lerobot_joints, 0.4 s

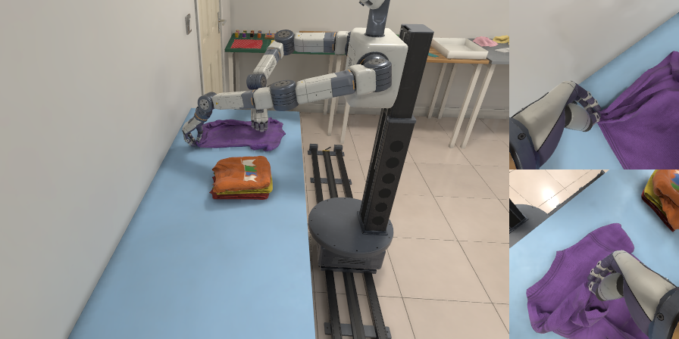R joints 87 16 -108 86 100 -63 -30, 484 -13 34, -4 -43 -90, -14 90 -42, 0, tips 16 44 122, 21 56 125, 4 54 124, -12 51 121, -27 53 109. L joints 78 10 -93 29 84 -48 21, 777 140 29, -14 -9 -99, -99 5 14, 0, tips 15 -43 122, 22 -56 125, 4 -55 124, -12 -51 122, -28 -53 110. Torso joints 657. Base. Camera 428 1546 816, 5 -83 -55, -100 -7 1
{"right_j1.pos": 87.0, "right_j2.pos": 16.1, "right_j3.pos": -107.6, "right_j4.pos": 85.9, "right_j5.pos": 99.9, "right_j6.pos": -63.2, "right_j7.pos": -29.7, "right_grip.pos": 0, "right_thumb_x.pos": 15.7, "right_thumb_y.pos": 43.8, "right_thumb_z.pos": 121.9, "right_index_x.pos": 21.2, "right_index_y.pos": 56.0, "right_index_z.pos": 125.2, "right_middle_x.pos": 4.3, "right_middle_y.pos": 53.6, "right_middle_z.pos": 124.1, "right_ring_x.pos": -12.2, "right_ring_y.pos": 51.1, "right_ring_z.pos": 121.3, "right_little_x.pos": -27.1, "right_little_y.pos": 52.6, "right_little_z.pos": 109.3, "left_j1.pos": 78.0, "left_j2.pos": 9.9, "left_j3.pos": -93.1, "left_j4.pos": 29.0, "left_j5.pos": 83.7, "left_j6.pos": -47.9, "left_j7.pos": 21.3, "left_grip.pos": 0, "left_thumb_x.pos": 15.4, "left_thumb_y.pos": -42.6, "left_thumb_z.pos": 122.4, "left_index_x.pos": 21.6, "left_index_y.pos": -55.9, "left_index_z.pos": 125.1, "left_middle_x.pos": 3.8, "left_middle_y.pos": -55.1, "left_middle_z.pos": 124.0, "left_ring_x.pos": -12.3, "left_ring_y.pos": -50.9, "left_ring_z.pos": 122.0, "left_little_x.pos": -28.1, "left_little_y.pos": -52.8, "left_little_z.pos": 109.5, "t1.pos": 657.1, "forward.pos": 0.0, "left.pos": 0.0, "turn_left.pos": 0.0}

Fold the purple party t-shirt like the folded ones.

{"right_j1.pos": 86.8, "right_j2.pos": 16.0, "right_j3.pos": -107.6, "right_j4.pos": 85.7, "right_j5.pos": 99.6, "right_j6.pos": -63.0, "right_j7.pos": -29.7, "right_grip.pos": 0, "right_thumb_x.pos": 16.6, "right_thumb_y.pos": 50.8, "right_thumb_z.pos": 119.1, "right_index_x.pos": 20.7, "right_index_y.pos": 50.2, "right_index_z.pos": 122.9, "right_middle_x.pos": 4.4, "right_middle_y.pos": 52.9, "right_middle_z.pos": 123.9, "right_ring_x.pos": -12.2, "right_ring_y.pos": 51.5, "right_ring_z.pos": 121.3, "right_little_x.pos": -27.0, "right_little_y.pos": 52.6, "right_little_z.pos": 109.3, "left_j1.pos": 78.0, "left_j2.pos": 9.9, "left_j3.pos": -93.1, "left_j4.pos": 29.1, "left_j5.pos": 83.7, "left_j6.pos": -47.9, "left_j7.pos": 21.4, "left_grip.pos": 0, "left_thumb_x.pos": 16.5, "left_thumb_y.pos": -50.8, "left_thumb_z.pos": 119.4, "left_index_x.pos": 20.7, "left_index_y.pos": -48.2, "left_index_z.pos": 122.3, "left_middle_x.pos": 3.9, "left_middle_y.pos": -53.4, "left_middle_z.pos": 123.2, "left_ring_x.pos": -12.3, "left_ring_y.pos": -50.9, "left_ring_z.pos": 122.0, "left_little_x.pos": -28.0, "left_little_y.pos": -52.7, "left_little_z.pos": 109.5, "t1.pos": 657.1, "forward.pos": 0.0, "left.pos": 0.0, "turn_left.pos": 0.0}
